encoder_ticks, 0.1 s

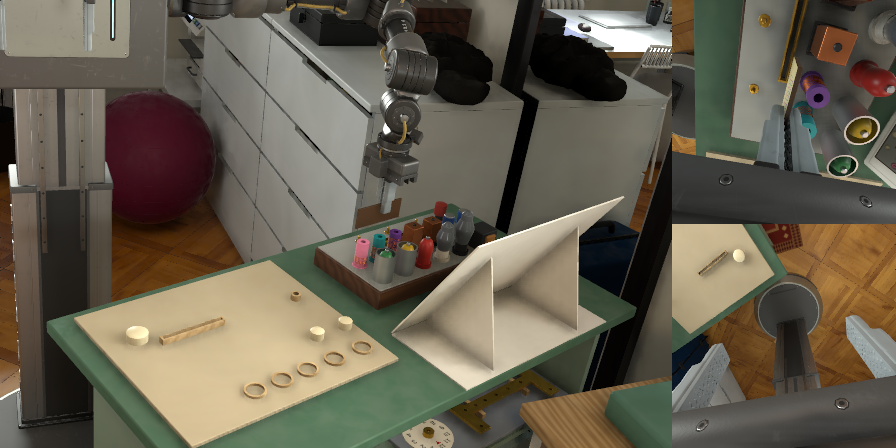R joints 131 11 -86 112 -84 41 -165, 383 -53 508, 0 0 -100, 0 -100 0, 110. L joints 91 95 -112 110 -71 -7 34, 278 600 145, -1 0 -100, 94 35 -1, 3. Torso joints 888. Base. Camera 1734 -133 925, -82 36 -46, 34 93 12
3537,2170,1070,3318,1090,2520,167,110,3089,3132,771,3297,1244,1972,2431,3,888,0,0,2048

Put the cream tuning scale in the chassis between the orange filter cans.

3536,2169,1070,3318,1090,2519,166,110,3117,3168,729,3204,1265,1992,2307,0,889,0,0,2048
